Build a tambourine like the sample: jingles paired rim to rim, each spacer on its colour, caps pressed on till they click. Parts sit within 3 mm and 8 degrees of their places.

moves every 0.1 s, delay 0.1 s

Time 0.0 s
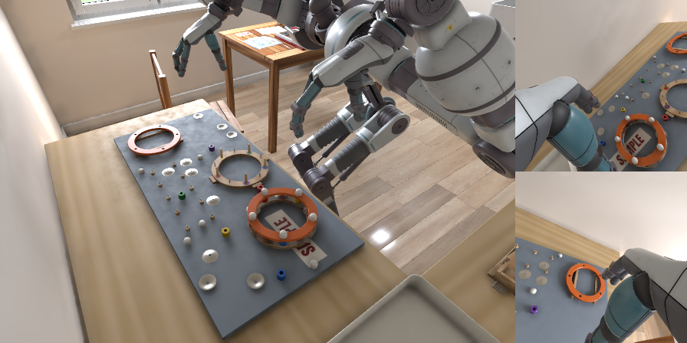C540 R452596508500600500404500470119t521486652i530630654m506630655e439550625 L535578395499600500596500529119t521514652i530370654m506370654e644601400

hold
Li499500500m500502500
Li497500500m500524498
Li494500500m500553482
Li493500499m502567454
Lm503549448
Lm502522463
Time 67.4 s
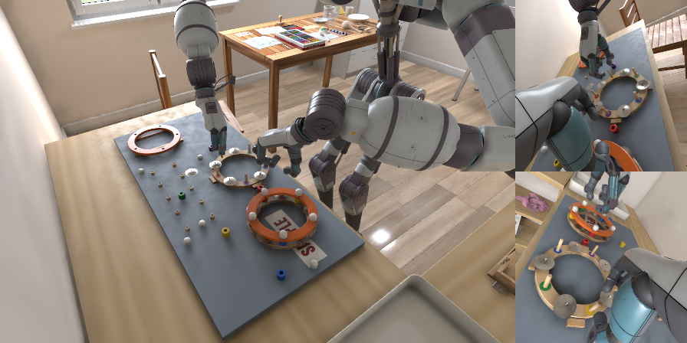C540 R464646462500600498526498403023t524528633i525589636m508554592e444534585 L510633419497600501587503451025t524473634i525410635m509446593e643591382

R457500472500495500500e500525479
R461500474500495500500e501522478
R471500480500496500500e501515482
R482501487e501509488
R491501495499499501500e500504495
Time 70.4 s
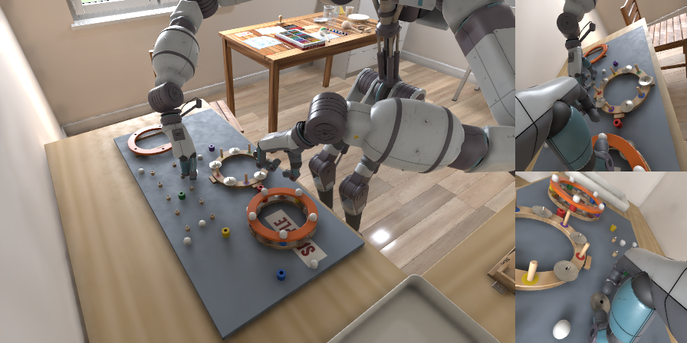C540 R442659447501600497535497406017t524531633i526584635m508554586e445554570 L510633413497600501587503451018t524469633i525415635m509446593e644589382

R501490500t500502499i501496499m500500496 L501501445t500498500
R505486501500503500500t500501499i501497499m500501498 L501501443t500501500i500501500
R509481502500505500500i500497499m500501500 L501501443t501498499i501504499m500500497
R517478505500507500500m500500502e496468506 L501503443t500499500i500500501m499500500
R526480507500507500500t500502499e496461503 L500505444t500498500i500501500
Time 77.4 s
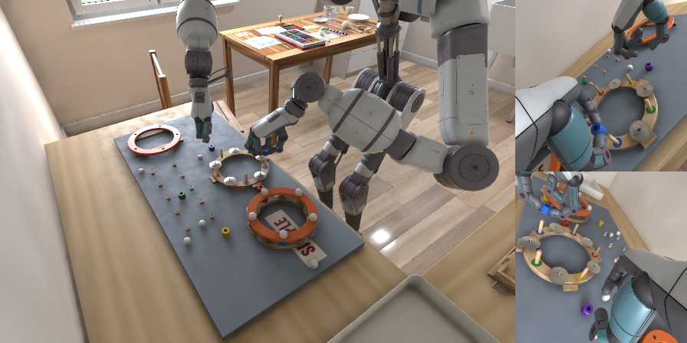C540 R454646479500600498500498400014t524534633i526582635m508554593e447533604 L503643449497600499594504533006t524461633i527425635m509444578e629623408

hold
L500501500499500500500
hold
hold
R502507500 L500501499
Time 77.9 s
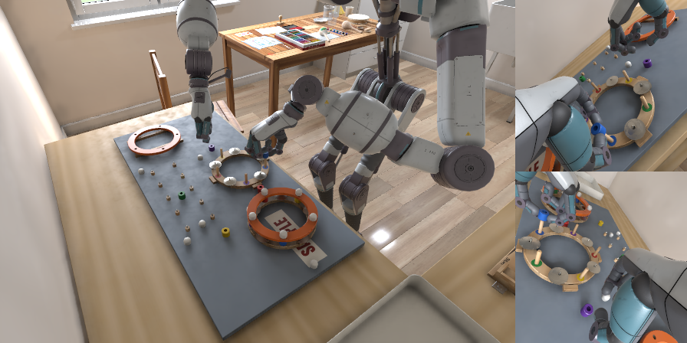C540 R454646479500600498500498400014t524534633i526582635m508554593e447533604 L503646450497600499594503535006t524461633i527425635m509444578e629624410

R504516499 L501502499
R505525500 L501504500
R503528500 L500504500
R501525501 L500504500
R500518500 L500505500
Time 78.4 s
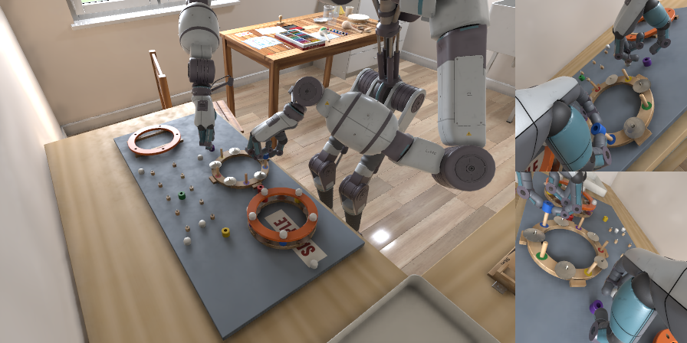C540 R456654479500600498500498400014t524534633i526582635m508554593e447539602 L503647450497600499594503535006t524461633i527425635m509444578e630625410

R500511500 L500508500
R500507500t500501500i500499500 L500512500
Rt500505500i500496500 L500515500
Ri500496501 L501517500
R500502501500499500500i500496501 L500514500
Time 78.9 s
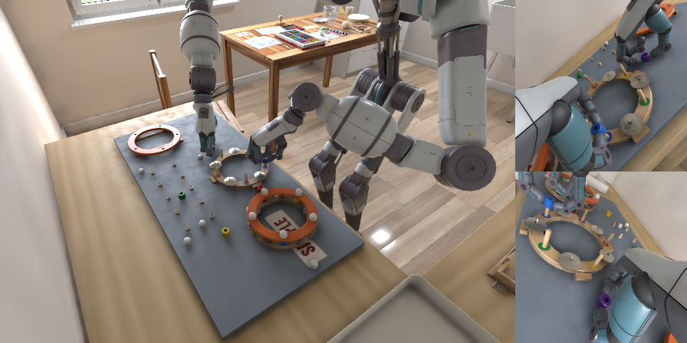C540 R455660479500600498500498400012t524535633i526581635m508554593e447543601 L503652450498600499594503535006t524461633i527425635m509444578e631625411

Ri500496500 L500509500
R500503501500500500500t500501500i501495500
Rt500501500i501495500 L500502500
Rt500498500i500499500
Rt500500499i500499499m501500499
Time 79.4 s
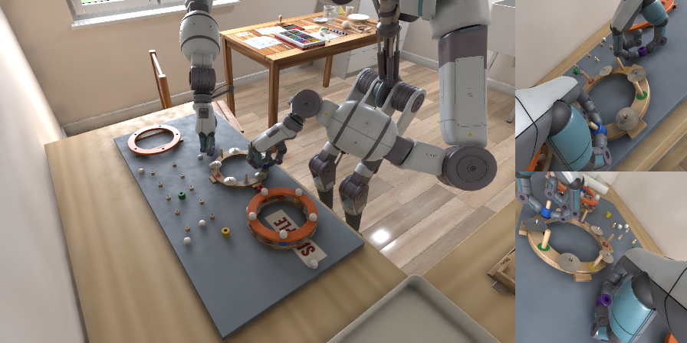C540 R455660478500600497500497400006t524539633i527577635m508554593e447543601 L503656450497600499594503535006t524461633i527425635m509444578e633626412

Rt500503498i500497498m501500496 Lt502496499i501504498
Rt501504498i501495498 Lt500499500i500501500
Rm500500496 Lt500501500i500499500
Rt501504499m500500496 L500499500500501500500
Rm500500496 L500498500t500501500
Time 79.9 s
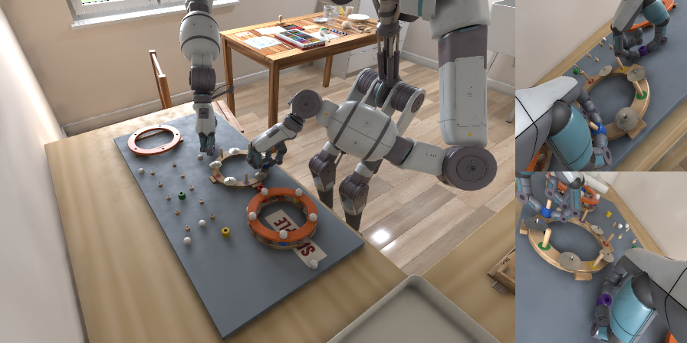C540 R455660479500600497500497400005t524539632i527576634m509554589e447543601 L503657450497600499594503535007t524461633i526424636m509444578e633626412

R500500501m500500496 L500493500i500499500
R500499501m500500496 L499486499500501500500t500503500i500497500
R500496501 L497476494500504500500t500504499i500496499e493489486
R501493500t500505499i500496499m500500496 L494471486500508500500t500501500i500498500m500500501e492481477
R500489499 L488474471500513500500t500502500i499497500m500501507
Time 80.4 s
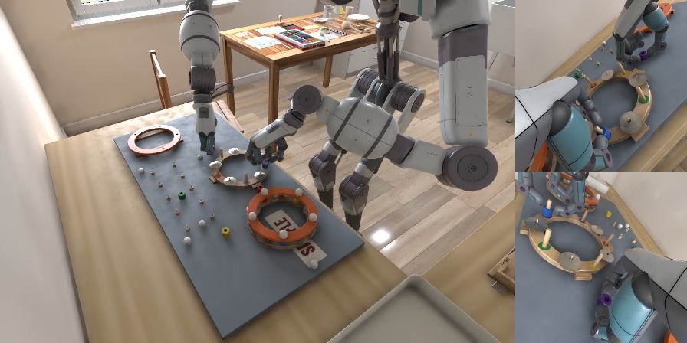C540 R455659479500600497500497400005t524540632i527576634m509554582e447543601 L503651449497600499595503532012t524464633i526421635m509444578e632624410

R501486498 L483482457501516499500m500502509
R504476492i501495499m500502498e498484498 L480489448501517499500t500501500m500502509
R510469485e497484494 L478494446501518500500i500499500m500500507
R518470473e496492485 L478498445501518501500m500499505
R525478463e494502474 L478499444501518501500
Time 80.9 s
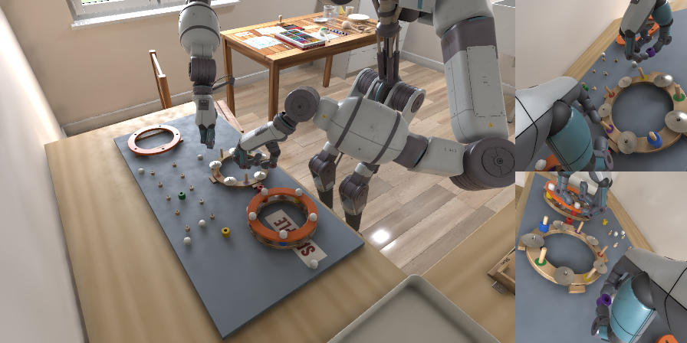C540 R457649476500600497500497400005t524540633i527576635m509556578e447537601 L495642429498600499600502505013t524466633i526418635m509446589e629609394

R529487456e493508464 L478499444501518501500m500500502
R531495455e494514460 L478501444501518500500
R530498454e496516457 L478500444501518500500
R530499455e497516456 L478501446501517500500
R531500455e499516455 L479503449501516501500
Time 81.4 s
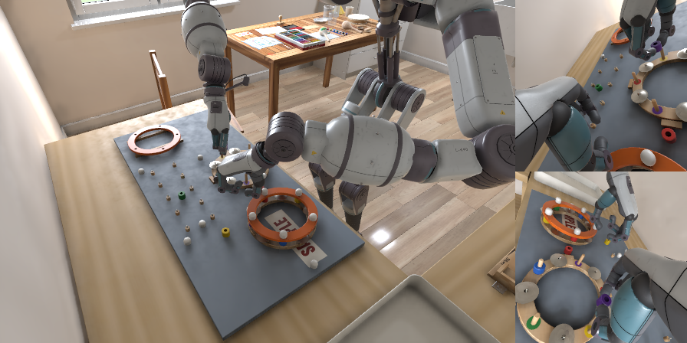C540 R472643455500600498501498400005t524540633i527576635m509556578e444541583 L484642401498600500596502473014t524466633i526418635m509446593e622596384

R530500456e501515455 L482505455500515501500
R527500459e503513458 L488508468499511501500
R523502466e504513465 L493511484499507500500
R515506479e503511478 L498508494
R508510491 L499502499500501500500
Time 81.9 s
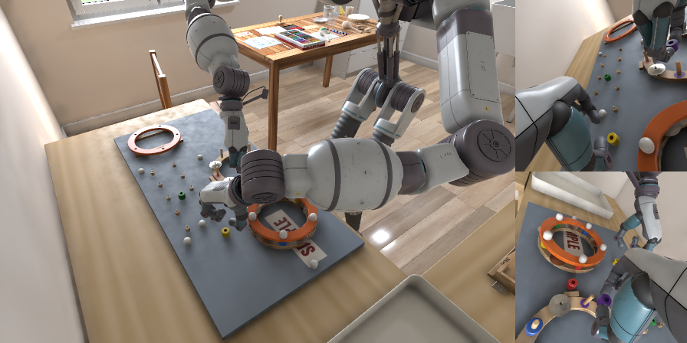C540 R486643434500600498501498400005t524540633i527576635m509556578e445548561 L476645382497600502587503452014t524466633i526418635m509446593e609593384

R502508498
hold
L500500500499500500500
hold
hold
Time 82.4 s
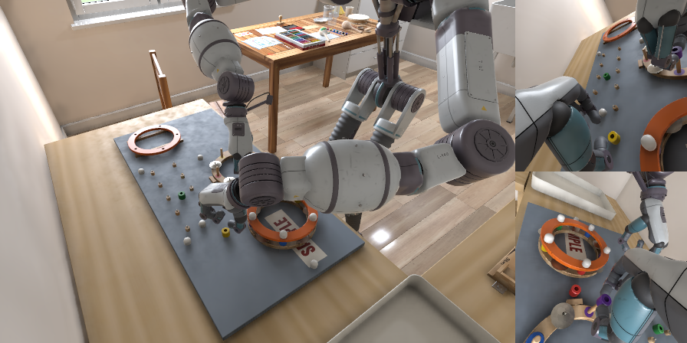C540 R488646431500600498500498400005t524540633i527576635m509556578e445551558 L476646382497600501587503451014t524466633i526418635m509446593e608594384

R501501502 L500507502
R501502502t502505498i501495497 L500515504
R501504502 L501525504
R500504500 L501527502
R500504500 L501525501
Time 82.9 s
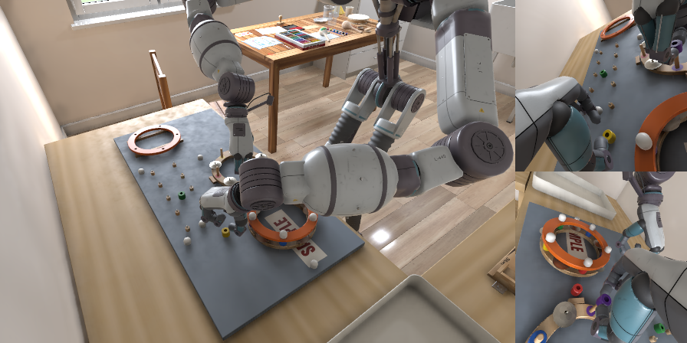C540 R489647432500600497500497400005t525540633i527575635m509556578e445552558 L476651383497600501587503451014t524466633i526418635m509446593e608596385

R500505500 L500518501
R500508500 L500511500
R500512500 L500507500t500499500i500502500
R500515500 L500503500t500495500i500505500
R500517500
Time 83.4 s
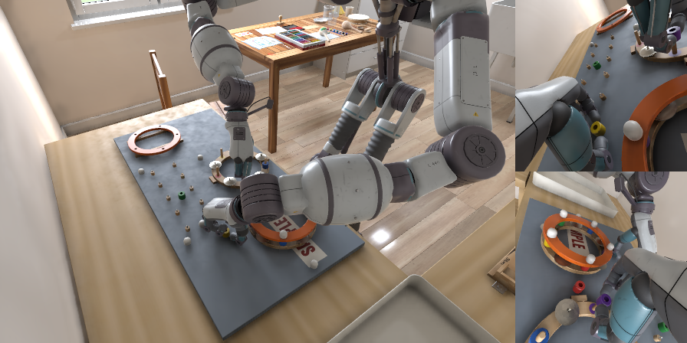C540 R488650432500600498501498400006t525540633i527575635m509556578e446554558 L476660383497600501587503451013t524466633i526418635m509446593e608599387

R500515500 Li501505500
R500510500 Li501505500
hold
R500501500 Lt500503500i499500500
Lt500500499i500501499m500500499
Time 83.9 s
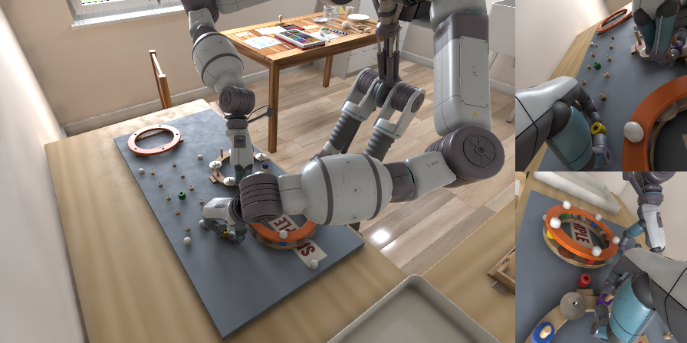C540 R489656432500600498501498400005t525540633i527576635m509556578e447559558 L476660383497600501587503451006t524461633i527423635m509446593e608599387

L501503499t501498498i501503498m500501496
Rt500504499i500496499 Lt501495498i501506498
Rt500501500i500499500 Lm500500496
R500500500500499500500t500499500i500501500 Lm500500496
L500501500m500500496
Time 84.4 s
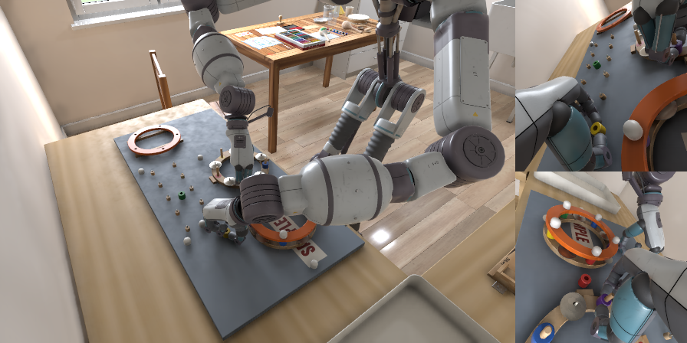C540 R489656432500600498500498400006t525540633i526576635m509556578e447559558 L476660383497600501587503451005t524461632i527425634m509446589e608599387

R500499500t500499499i500501499 L500500500m500500496
R500494500t500499500e498492499 Lt500495499m500500496
R499485501t501497500i500503500
R497472504i500503500 L500497500m500500496
R493463509t500499500i500501500 L500493500
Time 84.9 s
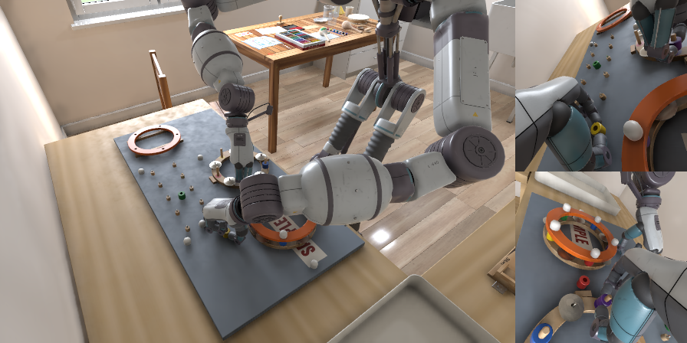C540 R489654432500600497501497400009t525538633i527578635m509556578e446556557 L476660383497600501587503451005t524461632i527425634m509446583e608599387

R485462521t500498500i500502500m500500502e493467526 L500487501
R478468533t499498500i499502500m500499507e494467537 L500483505i501505499m500498499
R472477541m500498509e496471546 L498476517
R470483545m500498509e499475549 L496471531
R469489547m500500507e502478550 L494474544
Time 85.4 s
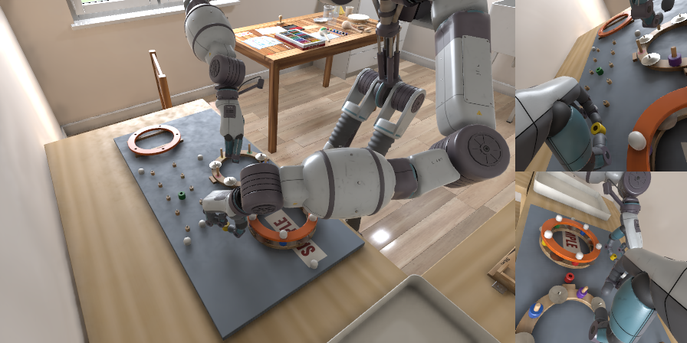C540 R480637444500600497501497400013t525535633i526582635m509555584e443542573 L476653386497600501587503451006t524461633i527425635m509445579e609597386

R469492547m500500505e505480549 L493481552
R469496547e507482547 L493489558
R467496547m500500502e509483546 L493493559
R468499547e510484544 L492496559
R468499547e512486543 L492498558
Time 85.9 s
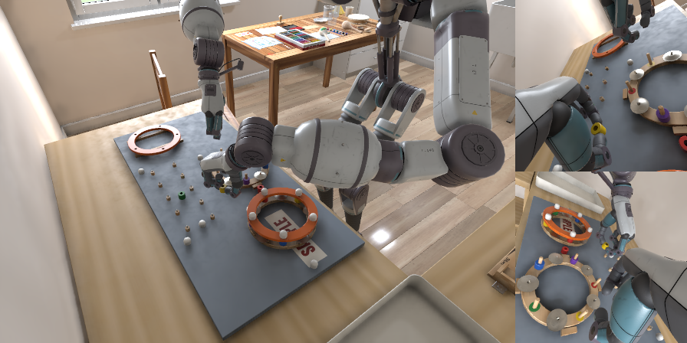C540 R464633468500600497502497400013t524534633i526582635m509554592e446532598 L472644412497600501587503451006t524461633i527425635m509444579e607599387

R468500547e514490542 L493499559
R468499547501501500500e517499544 L493499559
R468500547e519507545 L493500559
R469502547 L493501558
R470501544 L493501556
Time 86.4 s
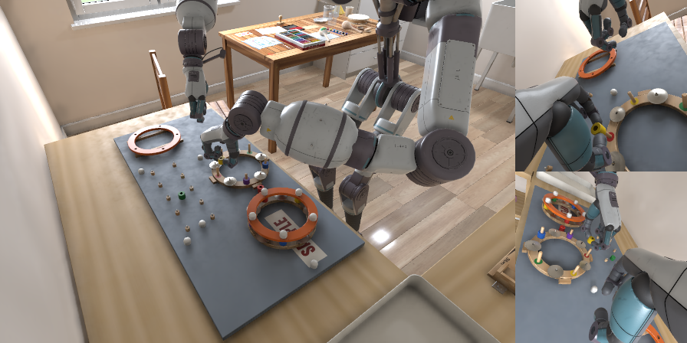C540 R448632492500600497501497400014t524534633i526582635m509554593e454530621 L468643442497600501587503451006t524461633i527425635m509444579e598605394

R473500539 L493501549
R481500529 L496507534
R487500519 L498510517
R494500508 L500507505
L500503501
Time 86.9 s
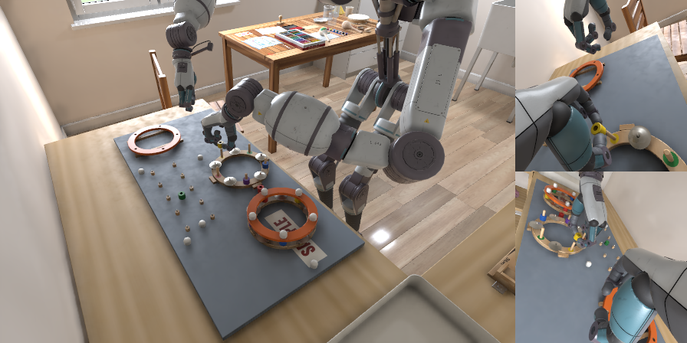C540 R436632509500600497501497400014t524534633i526582635m509554593e462532636 L466645463498600501587502451006t524461633i527425635m509444579e590612403

hold
hold
L500501502
L500502503
L501503502
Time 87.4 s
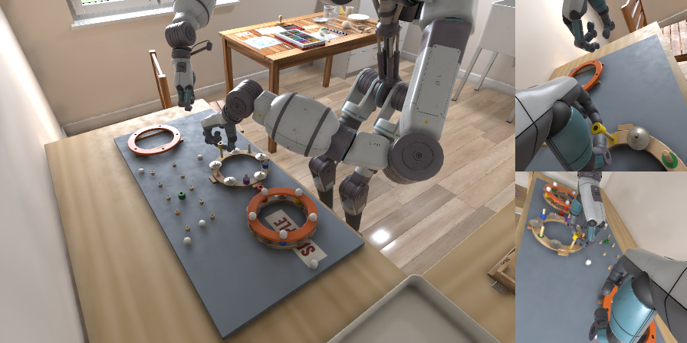C540 R435633510500600497501497400014t524534633i526582635m509554593e462533636 L465646463498600501587503451006t524461633i527425635m509444579e590612403

L500504500
L500505500
L500505501
L500508500
L500512500
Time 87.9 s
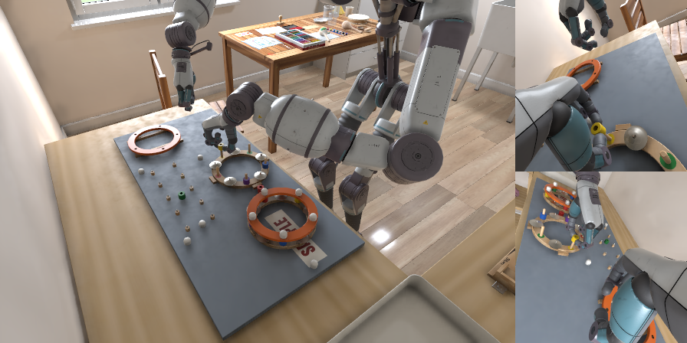C540 R435633510500600497501497400014t524534633i526582635m509554593e462533636 L466648464498600501587503451006t524461633i527425635m509444579e591613404

L501516500
L500516500
L500513500
L500510500t502496499i500505497m500500499
hold
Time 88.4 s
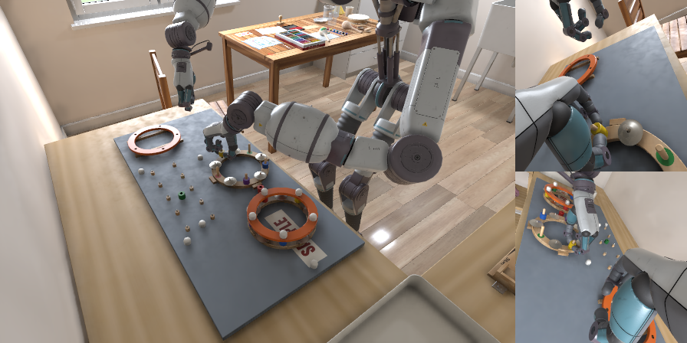C540 R435633510500600497501497400014t524534633i526582635m509554593e462533636 L465655464498600501587503451006t524461633i527425635m509444579e592615405

hold
hold
Lt500498499i500502499
L501500500500501500500t499500500i500500501
Lt500501500i500499500
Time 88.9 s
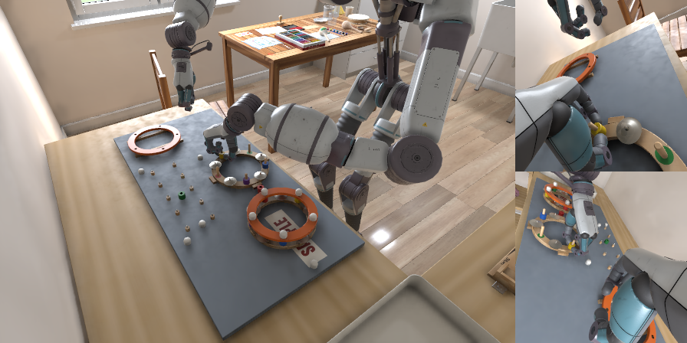C540 R435633510500600497501497400014t524534633i526582635m509554593e462533636 L465656464498600501587503451006t525461633i527425635m509444578e592615406

L500499500500501500500
L500493500t501501500i500499499
L499485499t500502500
L496479494500502500500t500504500i499496499
L492477486500504500500t500502500i500499500
